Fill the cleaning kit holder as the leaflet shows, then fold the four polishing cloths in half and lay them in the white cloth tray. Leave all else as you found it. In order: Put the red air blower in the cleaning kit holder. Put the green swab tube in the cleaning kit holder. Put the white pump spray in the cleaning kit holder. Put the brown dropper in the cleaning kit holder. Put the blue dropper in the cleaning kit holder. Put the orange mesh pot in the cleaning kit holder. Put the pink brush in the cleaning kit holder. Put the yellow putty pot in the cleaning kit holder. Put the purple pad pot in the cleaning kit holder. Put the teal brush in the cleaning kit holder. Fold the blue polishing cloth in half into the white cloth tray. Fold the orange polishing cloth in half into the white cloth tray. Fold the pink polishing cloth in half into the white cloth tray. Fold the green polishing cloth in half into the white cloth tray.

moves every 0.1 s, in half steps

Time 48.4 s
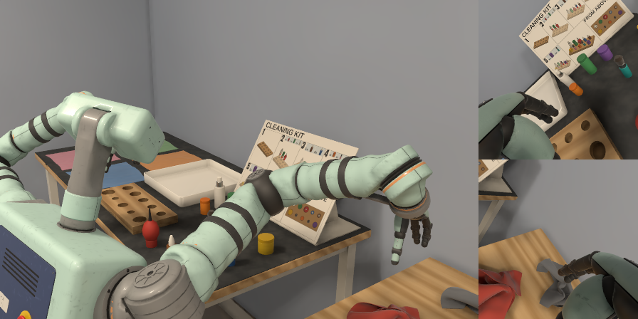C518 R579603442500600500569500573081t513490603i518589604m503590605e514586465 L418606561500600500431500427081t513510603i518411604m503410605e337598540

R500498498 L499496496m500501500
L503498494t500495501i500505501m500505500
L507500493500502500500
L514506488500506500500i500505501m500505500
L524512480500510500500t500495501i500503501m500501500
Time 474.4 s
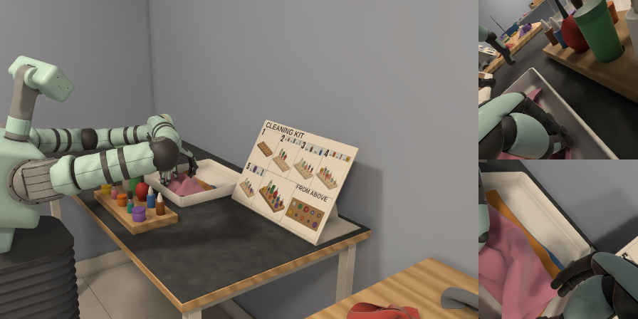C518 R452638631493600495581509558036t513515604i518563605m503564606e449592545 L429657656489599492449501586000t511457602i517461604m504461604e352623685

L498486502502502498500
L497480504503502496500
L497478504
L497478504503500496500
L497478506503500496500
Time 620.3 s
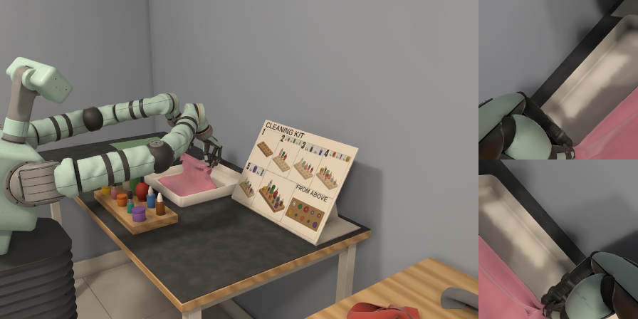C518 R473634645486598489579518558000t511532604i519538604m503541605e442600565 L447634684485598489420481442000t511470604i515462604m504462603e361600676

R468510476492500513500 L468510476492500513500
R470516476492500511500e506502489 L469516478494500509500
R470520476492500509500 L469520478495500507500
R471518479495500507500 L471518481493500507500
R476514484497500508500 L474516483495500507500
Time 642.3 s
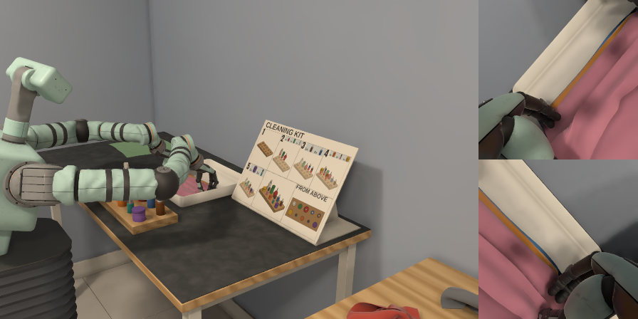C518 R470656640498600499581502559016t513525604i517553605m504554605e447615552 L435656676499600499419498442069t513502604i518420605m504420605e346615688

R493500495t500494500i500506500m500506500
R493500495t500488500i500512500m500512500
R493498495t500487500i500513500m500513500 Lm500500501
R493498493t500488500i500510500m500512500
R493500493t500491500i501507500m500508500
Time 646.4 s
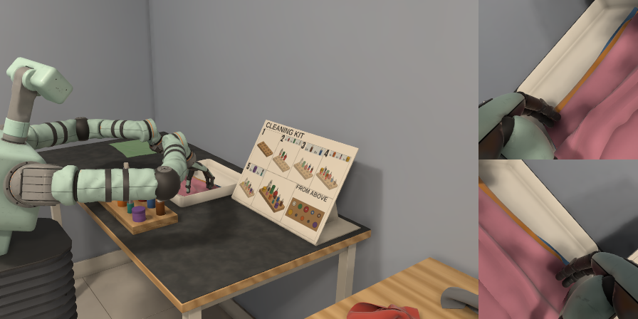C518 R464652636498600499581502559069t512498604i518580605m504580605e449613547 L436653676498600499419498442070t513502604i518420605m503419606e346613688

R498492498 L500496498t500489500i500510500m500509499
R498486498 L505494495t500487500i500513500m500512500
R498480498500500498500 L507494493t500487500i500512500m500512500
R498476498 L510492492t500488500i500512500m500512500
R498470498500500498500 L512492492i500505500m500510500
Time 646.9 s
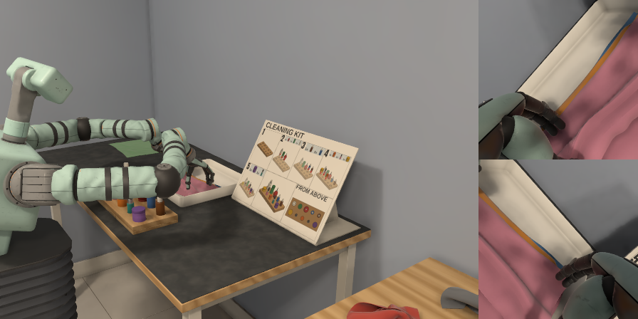C518 R464648636499600499581501559069t513498604i518580605m504580605e449611547 L438652675498600499419498442035t513485604i518437605m504436605e348613687

R501468496 L512494492t500498500i500505500m500505500
R505466497500500498500 L512494490t500498500m500503500
R507466497 L512496490t500496499i500505499
R507468495 L510498492t500499500i500501500
R509468495 L510498492t500495499i500503499m500502499
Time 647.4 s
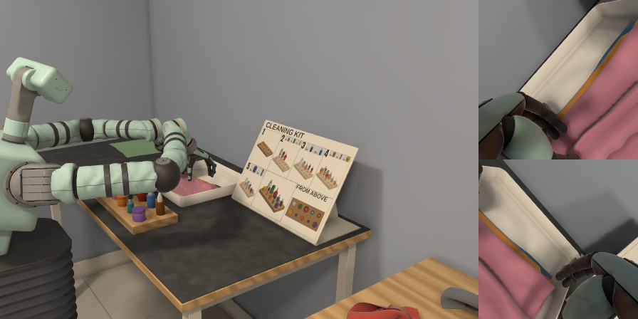C518 R466640635500600499581500559069t513498604i518580605m504580605e449607547 L442652673498600499419498442027t513481604i517442605m504440605e352613685

R511466496 L512498492t501489498i500507499m500504499
R511468496 L510500492t500501500i500499500m500500501
R511468496 L507502493m500499501
R511468494 Li500495501
R511468496 L498500498
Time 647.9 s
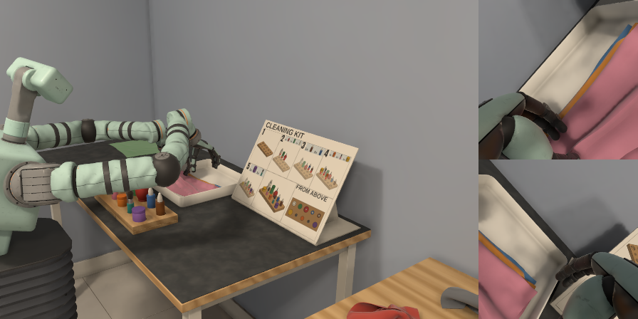C518 R470632634500600499581501559069t513498604i518580605m504580605e449603547 L444653672498600499419498442027t513480604i518441605m504441605e354613683

R511470496 L498504500
R509470495 L498508500
R507476497 L496510499
R505482497 L496508497
R502486498 L498504498
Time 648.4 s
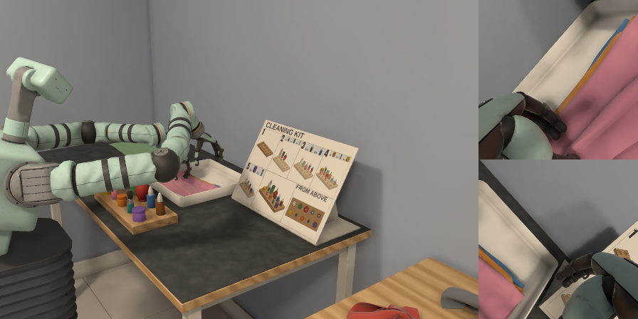C518 R473626634500600499581501559069t513498604i518580605m504580605e448600547 L444655672498600499419498442028t513481604i518441605m504441605e354615683

R500488498 L498502500
hold
L498498500
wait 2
L493498495t500503500i500497500m500496500
L489498492t500509500i500491500m500491500
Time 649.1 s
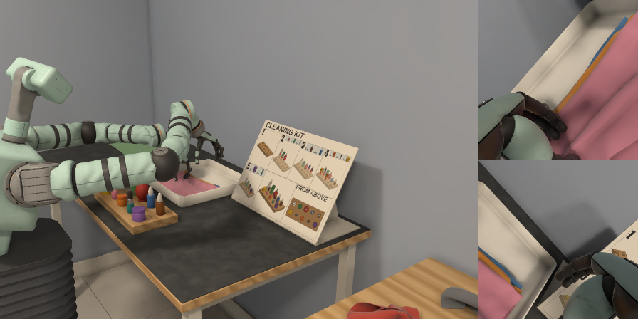C518 R473625634500600499581500559069t513498604i518580605m504580605e448600547 L444656671498600499419498442029t513482604i518440605m504440605e354615683

L489498492t500514501i500485500m500485500
L489498494t500521500i500479499m500479499
L489498492t500521499i500478498m500478498
L489498492t500518498i500485498m500482498
L489498494t500512497i500498500m500488498
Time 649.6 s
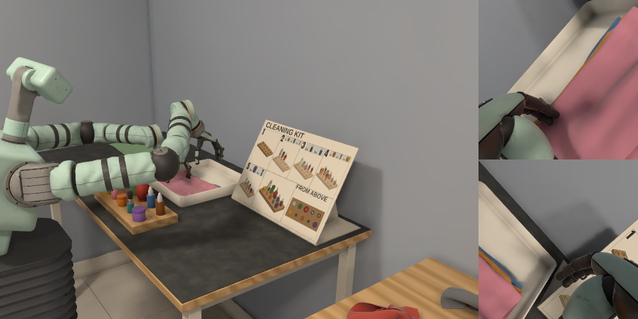C518 R473625634500600499581500559069t513498604i518580605m504580605e448600547 L441656669499600499419498442081t513507604i518413604m504413604e352615684

L491498494t500499500i500505501m500497500
L493496495t500486503i500510503m500508502
L493494495t500476503i500514502m500513502
L494492497t500497500i500501500m500507501
L496488497t500496500i500502500
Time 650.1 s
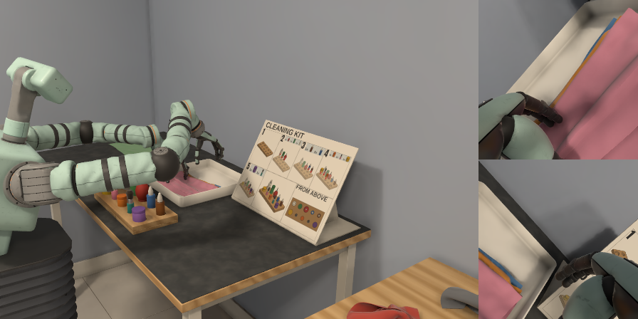C518 R473625634500600499581500559069t513498604i518580605m504580605e448600547 L440656669498600499419498442060t513494606i518424606m504419605e352615684

L496484497t501491500i500506500m500503501
L498484500t500505499i500497499m500499500
L498484500t500508499m500499500
L498484498
Li500497500
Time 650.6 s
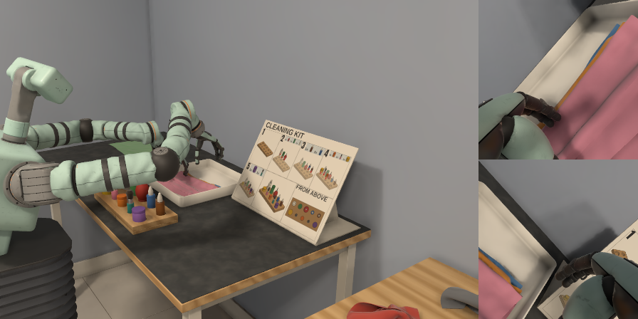C518 R473625634500600499581500559069t513498604i518580605m504580605e448600547 L440653668498600499419498442068t513500605i518420605m504419605e352613685

hold
hold
hold
L496496501t500494500i500505500m500506500
L495496503t500489500i500511500m500511500
L495496505500500498500t500488500i500511500m500512500
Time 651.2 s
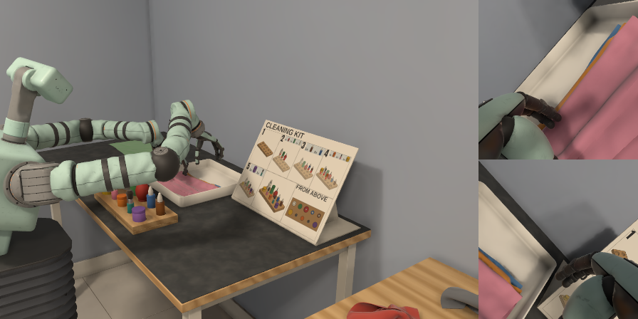C518 R473625634500600499581500559069t513498604i518580605m504580605e448600547 L439652669498600499419498442062t513498605i518424606m504423605e351613685

L493494507t500489500i500511500m500512500
L492494511t500498500i500501500m500501500
L492494513t501489499i500507499m500503499
L490494512t500497500i500504500m500504500
L490494510t500497500
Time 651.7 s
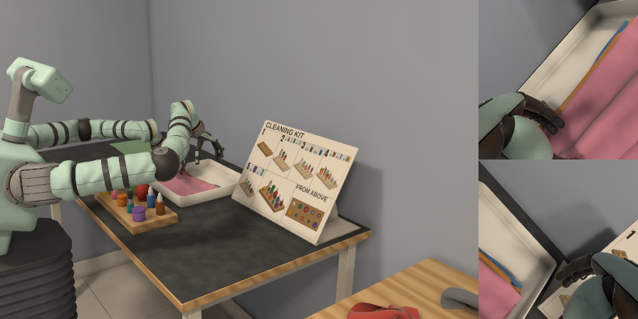C518 R473625634500600499581500559069t513498604i518580605m504580605e448600547 L438652672499600499419499442038t513485604i518435605m504433605e349613687

L492496511t500493499i500505500m500503500
L492498513t499500500i500501500
L492500511t500501500
L493500507
L495500503
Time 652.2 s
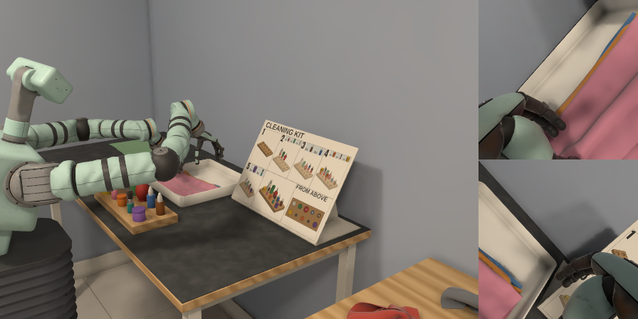C518 R473625634500600499581500559069t513498604i518580605m504580605e448600547 L436652675499600499419499442035t513484604i518437605m504436605e347613688

L498502502
L498506500
L498510498
L498510498
L498508500
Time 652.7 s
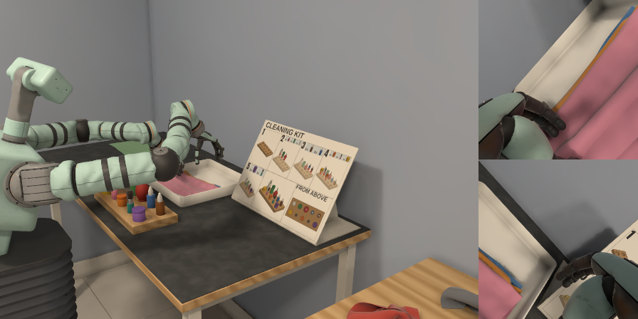C518 R473625634500600499581500559069t513498604i518580605m504580605e448600547 L436655675499600499419499442036t513485604i518437605m504436605e346615688

L498506500
L498504498
L498502498
hold
Lm500500501
hold
L496498497t500503500i500497500m500497501
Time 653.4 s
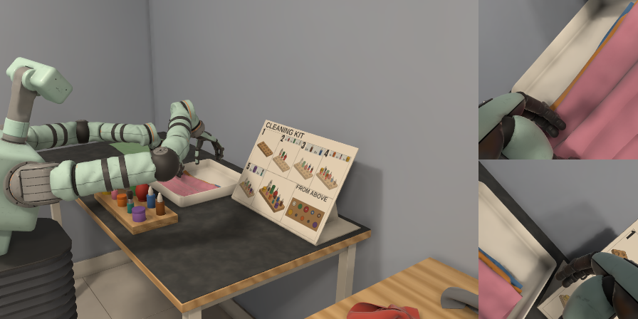C518 R473625634500600499581500559069t513498604i518580605m504580605e448600547 L436656676499600499419499442035t513485604i518437605m504437605e346616688

L493500495t500510500i500491500m500490500
L491500492t500518500i500486500m500482500
L489500492t500519499i500488500m500481499
L489500494t500516498m500483499
L489500494t500503500m500489499
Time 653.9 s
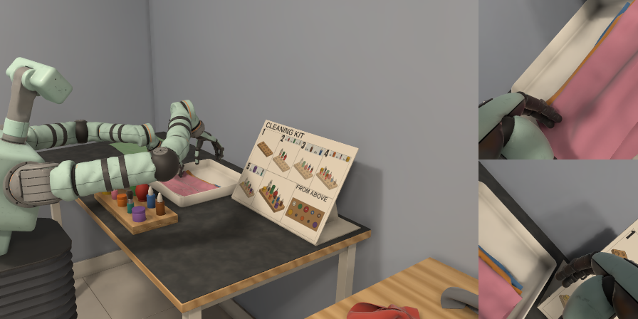C518 R473625634500600499581500559069t513498604i518580605m504580605e448600547 L434656674499600499419499442071t513504604i518422606m503418605e345616689

L491500494t500497501
L492498497t500490502i500503501m500502501
L492498497t501483501i500509500m500509501
Lt500498500i500499500m500507501
Li500498500m500502501
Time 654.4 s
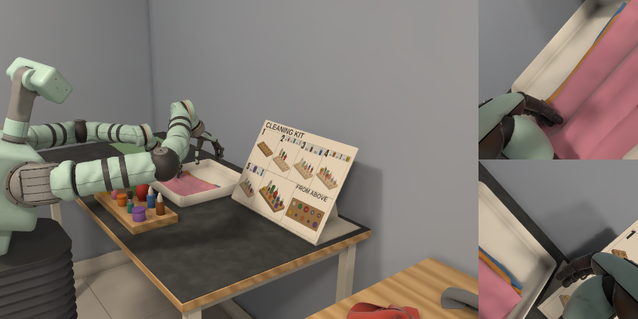C518 R473625634500600499581500559069t513498604i518580605m504580605e448600547 L433656673500600499419499442058t513493605i518426606m503419605e344616689

Lt500494500i500505500m500505501
Lt501485499i500511499m500507500
Lt500504499i500497499m500504500
Li500491499
L498494498
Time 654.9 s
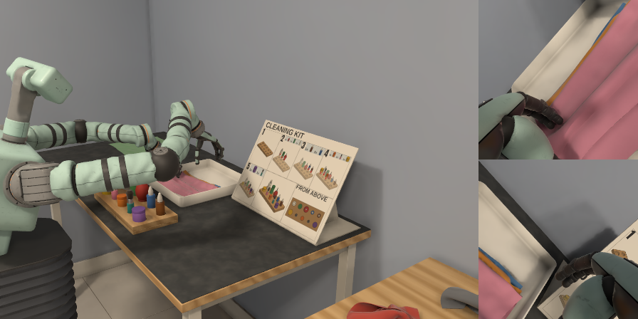C518 R473625634500600499581500559069t513498604i518580605m504580605e448600547 L433656673499600499419499442059t513495605i518424605m504422605e344616689

L498490498t500505500
L498486498i500500501
L498484498i500501500
L498482500i500501500m500499500
L498482500
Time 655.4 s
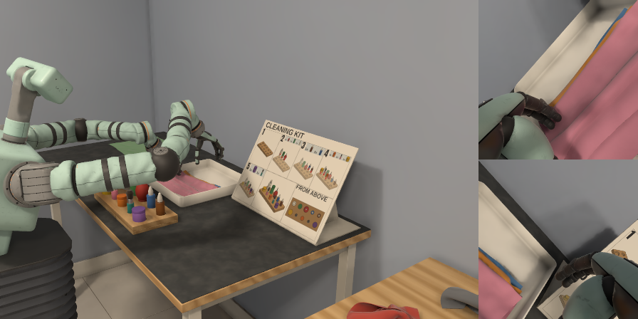C518 R473625634500600499581500559069t513498604i518580605m504580605e448600547 L433653673499600499419499442065t513500605i518422605m503422605e345614689

hold
hold
hold
R498496502t500506500i500494500m500494500 L498492498t500495500i500506500m500505500
R495496503t500511500i500488500m500489500 L498484498t500490500
